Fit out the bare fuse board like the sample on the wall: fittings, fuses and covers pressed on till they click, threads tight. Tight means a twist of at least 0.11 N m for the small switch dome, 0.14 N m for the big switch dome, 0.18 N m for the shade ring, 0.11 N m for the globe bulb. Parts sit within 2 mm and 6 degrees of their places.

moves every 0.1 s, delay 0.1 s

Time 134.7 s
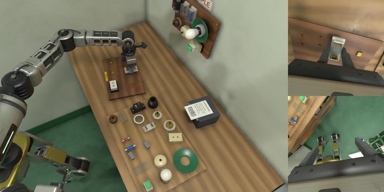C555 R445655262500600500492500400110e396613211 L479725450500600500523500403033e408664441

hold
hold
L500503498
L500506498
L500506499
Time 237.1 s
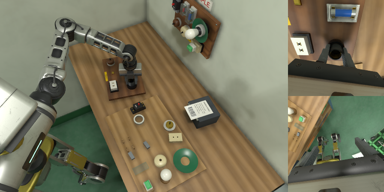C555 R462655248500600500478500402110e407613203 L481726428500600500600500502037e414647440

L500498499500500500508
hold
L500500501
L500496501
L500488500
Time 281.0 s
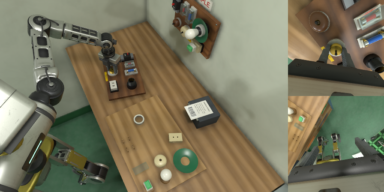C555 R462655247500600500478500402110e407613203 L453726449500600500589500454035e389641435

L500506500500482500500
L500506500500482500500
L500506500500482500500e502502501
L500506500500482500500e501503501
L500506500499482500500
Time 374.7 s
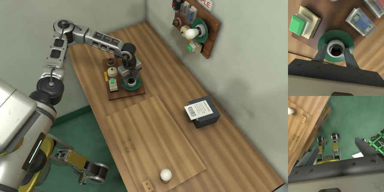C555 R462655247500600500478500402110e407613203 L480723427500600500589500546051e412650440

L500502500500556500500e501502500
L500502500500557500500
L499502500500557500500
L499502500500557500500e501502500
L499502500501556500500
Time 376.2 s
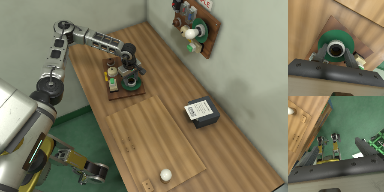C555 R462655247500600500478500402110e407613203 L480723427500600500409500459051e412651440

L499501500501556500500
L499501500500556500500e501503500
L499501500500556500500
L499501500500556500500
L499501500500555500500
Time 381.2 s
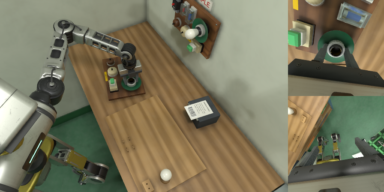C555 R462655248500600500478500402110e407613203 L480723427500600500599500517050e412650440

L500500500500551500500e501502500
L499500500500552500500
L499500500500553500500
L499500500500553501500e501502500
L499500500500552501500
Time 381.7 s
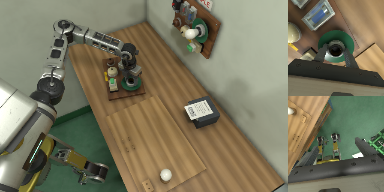C555 R462655247500600500478500402110e407613203 L481723427500600500568500427050e412650440

L499500500500552500500
L499500500500553500500
L499500500500553500500e498504501
L499500500500552500500
L499500500500552500500
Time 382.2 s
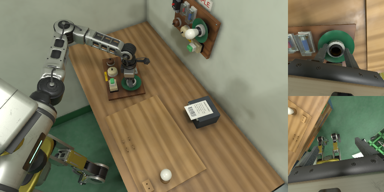C555 R462655248500600500478500402110e407612203 L481723427500600500475500403050e412651440

L499500500500553500500
L499500501500553500500
L499500501500553500500
L499500501501552500500
L499500501501552500500e500503500
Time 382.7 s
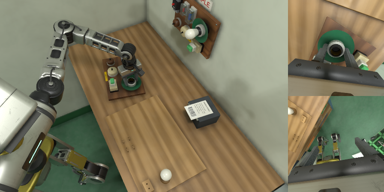C555 R462655247500600500478500402110e407612203 L480723427500600500405500469050e412650440

L499500501500553501500
L500500501500553500500
L500500501501552500500
L500500501501552500500
L500500501500551500500
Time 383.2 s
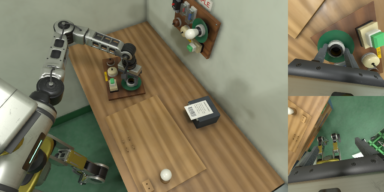C555 R462655247500600500478500402110e407613203 L480723427500600500423500563050e412651440

L500500501500545500500e500502500
L500500501500536500500
L500500500500520500500
hold
L500500500500501500500
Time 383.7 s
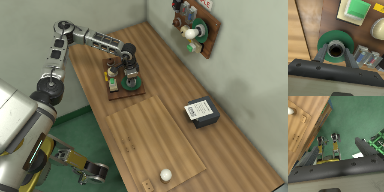C555 R462655247500600500478500402110e407613203 L480723427500600500475500597050e412651440

hold
hold
L500500500500500500510
L500500500500500500507
hold
hold
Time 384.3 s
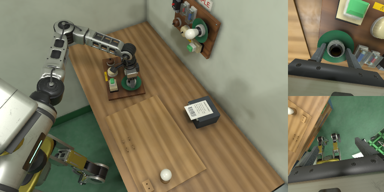C555 R462655248500600500478500402110e407613203 L480723427500600500475500597057e412651440

L500500500500498500500
L500500500500487500500
L500500500500474500500
L500500500500461500500
L500500500500451500500e501501500
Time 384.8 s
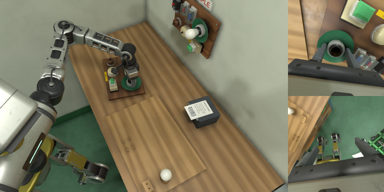C555 R462655248500600500478500402110e407613203 L480723427500600500449500586057e412651440

L500500500500447500500
L500500500500446500500
L500500500500446500500e501502500
L500500500500446500500
L500500500500446500500
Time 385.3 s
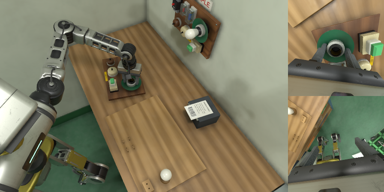C555 R462655247500600500478500402110e407613203 L480723427500600500400500503057e412651440

L500500500500447500500
L500500500500447500500
L500500500500446500500e500501500
L500500500500446500500
L500500500500446500500
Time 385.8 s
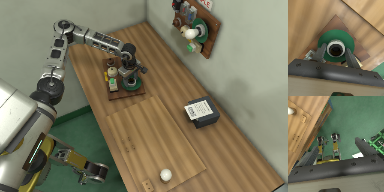C555 R462655247500600500478500402110e407613203 L480723427500600500446500416057e412651440

L500500500500446500500e501501500
L500500500500447500500
L500500500500447500500
L500500500500446500500
L500500500500446500500e501502500
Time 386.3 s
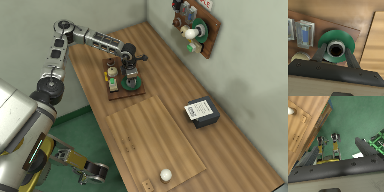C555 R462655248500600500478500402110e407613203 L480723427500600500544500410057e412650440

L500500500500446500500
L500500500500446500500
L500500500500447500500
L500500500500447500500
L500500500500449500500e501501500
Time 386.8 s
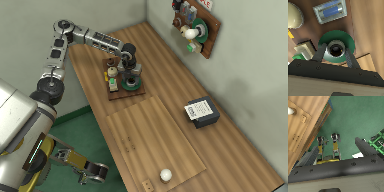C555 R462655247500600500478500402110e407613203 L480723427500600500600500491057e412650440

L500500500500461500500
L500500500500476500495
L500500500500488500500
L500500500500496500495
hold
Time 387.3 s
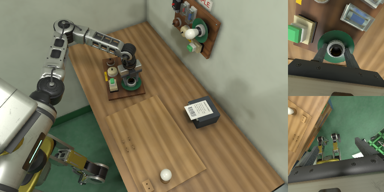C555 R462655247500600500478500402110e407613203 L480723427500600500591500542052e412650440

L500500500500502500495
L500500500500512500500
L500500500500525500500
L500500500500538500500
L499500500500547500500e500502500
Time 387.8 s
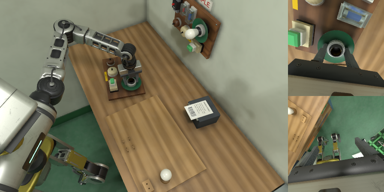C555 R462655248500600500478500402110e407613203 L480723427500600500597500524051e412650440

L499500500500551500500
L499500500500553501500
L499500500500553501500
L499500500500553500500e501503500
L499500500500552500500
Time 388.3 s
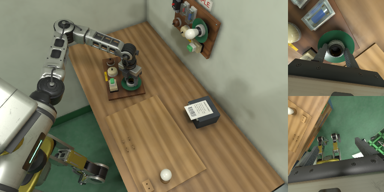C555 R462655247500600500478500402110e407613203 L480723427500600500569500427051e412651440

L499500500500552500500
L499500500500553500500
L499500500500553501500
L499500500501552501500e501502500
L499500500500552500500
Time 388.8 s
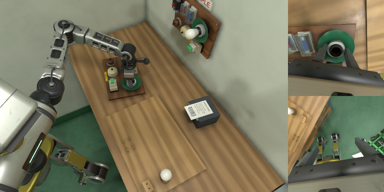C555 R462655247500600500478500402110e407613203 L480723427500600500475500403051e412651440

L499500500500553500500
L499500500500553500500
L499500500500553500500e498504501
L499500500500552500500
L499500500500552500500
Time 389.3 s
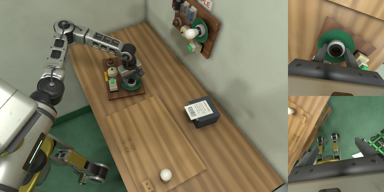C555 R462655248500600500478500402110e407612203 L480724427500600500405500469051e412651440

L499500501500553500500
L500500501500553500500
L500500500500552500500
L500500500500552500500
L500500500500551500500e500503500
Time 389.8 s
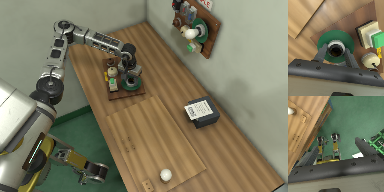C555 R462655247500600500478500402110e407612203 L480724427500600500423500563051e412651440

L500500500500545500500
L500500500500536500500
L500500500500520500500
L500500500500507500500
hold
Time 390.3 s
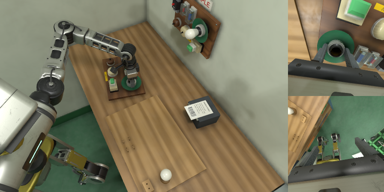C555 R462655248500600500478500402110e407613203 L480724427500600500474500597051e412651440

hold
L500500500500500500510
L500500500500500500506
hold
hold
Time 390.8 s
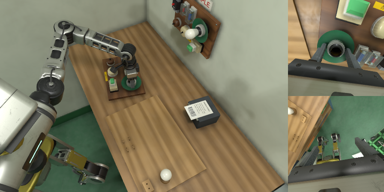C555 R462655248500600500478500402110e407613203 L480724427500600500476500597057e412651440

L500500500500497500500
L500500500500487500500
L500500500500474500500
L500500500500460500500
L500500500500451500500e501501500
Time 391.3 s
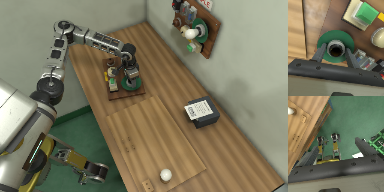C555 R462655247500600500478500402110e407613203 L480724427500600500441500581057e412651440

L500500500500447500500
L500500500500446500500
L500500500500446500500
L500500500500447500500e500502500
L500500500500447500500
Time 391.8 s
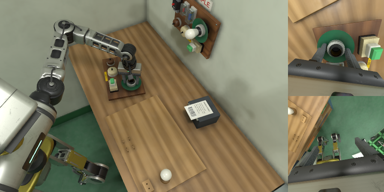C555 R462655247500600500478500402110e407613203 L480724427500600500400500493057e412651440

L500500500500446500500
L499500500500446500500
L500500500500446500500e500500500
L500500500500446500500
L500500500500447500500
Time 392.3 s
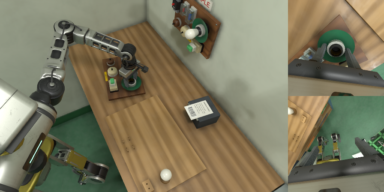C555 R462655247500600500478500402110e407613203 L480724427500600500455500411057e412651440

L500500500500447500500e498503501
L500500500500446500500
L500500500500446500500
L500501500500446500500
L500500500500446500500
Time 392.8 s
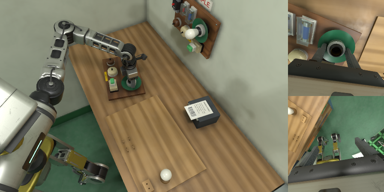C555 R462655247500600500478500402110e407613203 L480724427500600500553500415057e412651440

L500500500500447500500
L500500500500447500500
L500500500500446500500e500502500
L500500500500447500500
L500500500500450500500
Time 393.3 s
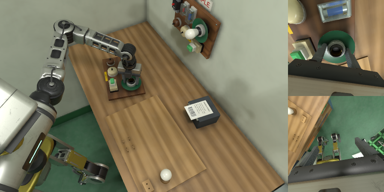C555 R462655247500600500478500402110e407613203 L480724427500600500600500501057e412651440

L500500500500461500500
L500500500500475500495
L500500500500488500500
L500500500500496500495
hold
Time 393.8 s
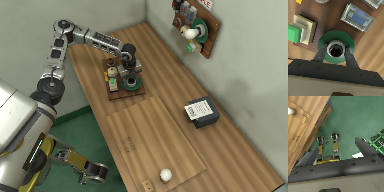C555 R462655248500600500478500402110e407613203 L480724427500600500591500542051e412650440

L500500500500501500495
hold
L500500500500502500500
L500500500500512500500
L500500500500524500500
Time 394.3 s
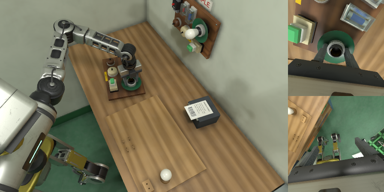C555 R462655248500600500478500402110e407613203 L480724427500600500594500535051e412650440

L500500500500537500500e501503500
L500500500500547500500
L500500500500552500500
L499500500500553500500
L499500500500552500500e501502500
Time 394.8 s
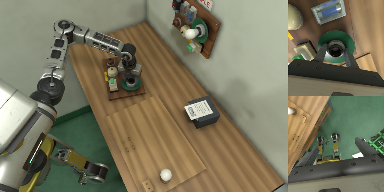C555 R462655247500600500478500402110e407613203 L480724427500600500587500451051e412650440

L499500500500552500500
L499500500500553500500
L499500500500553501500
L499500500500552501500
L499500500500552500500e500502500
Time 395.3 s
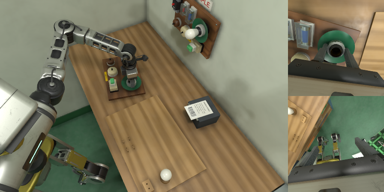C555 R462655248500600500478500402110e407613203 L481724427500600500505500400051e412650440

L499500500500553500500
L499500500500553500500
L499501500500553500500
L499501500500552500500e501503500
L499502501500552500500
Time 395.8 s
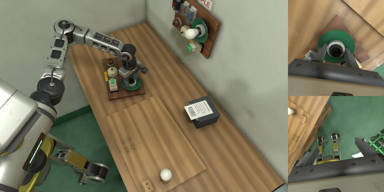C555 R462655247500600500478500402110e407613203 L480724427500600500419500442051e412651440

L499502501500553501500
L499502501500553501500
L499502501500552500500
L499502501500552500500e501503500
L500502501501553500500
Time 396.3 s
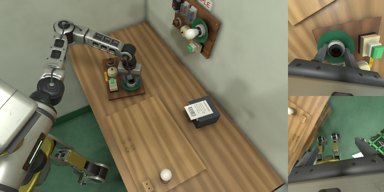C555 R462655247500600500478500402110e407613203 L480724427500600500407500537051e412651440

L500502501501553500500
L499502500500553501500
L499501500500546501500
L499501500500537500500
L499501500500522500500
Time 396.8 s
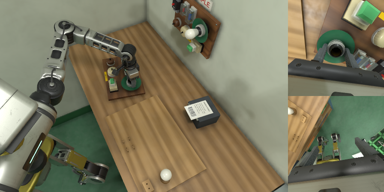C555 R462655247500600500478500402110e407613203 L480724427500600500468500595052e412651440

hold
L500500501500503500500
hold
hold
L500500501500501500510
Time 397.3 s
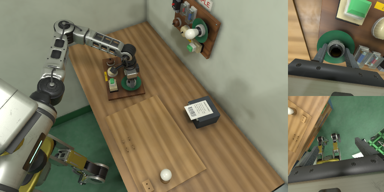C555 R462655247500600500478500402110e407613203 L480724427500600500475500597051e412651440

L500500501500501500507
hold
hold
L500500501
L500493501e497504501
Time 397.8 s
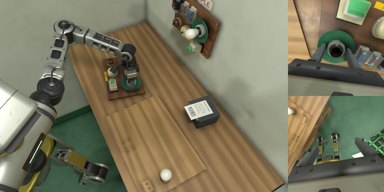C555 R462655247500600500478500402110e407613203 L480724427500600500476500597058e412651440

L501485499500499500500e496504501
L503478494500494500500
L504477487501487500500
L508483476500478500500
L511492467500470500500
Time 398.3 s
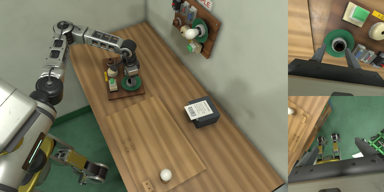C555 R462655247500600500478500402110e407612203 L482714421500600500457500590058e413652440

L512497464500466500500
L512498464500465500500
L512498464499466500500
L512498463499466500500
L512498464500465500500
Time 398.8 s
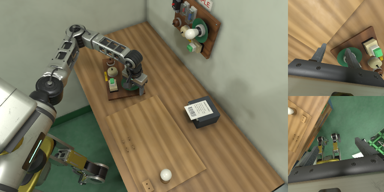C555 R462655248500600500478500402110e407612203 L489712401500600500411500546058e428657439

L512498464500465500500
L512498464500466500500
L512498464500466500500
L512498464500465500500
L512498464499465500500
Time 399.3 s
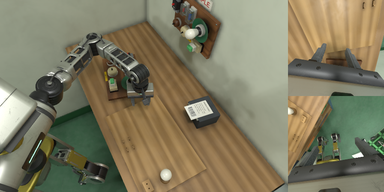C555 R462655248500600500478500402110e407612203 L495711381500600501402500482058e446664432

L512498464499466500500
L512498464500466500500
L512498464500466500500
L511498464500466500500e529504474
L511498464500465500500e527501474
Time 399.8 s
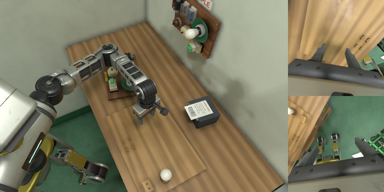C555 R462655247500600500478500402110e407612203 L501710363499600500428499430058e459669422

L512498464500465499500e525504472
L512498464500466499500e523504471
L512498464500466500500
L512498464500466500500
L512498464500466500500e519494468
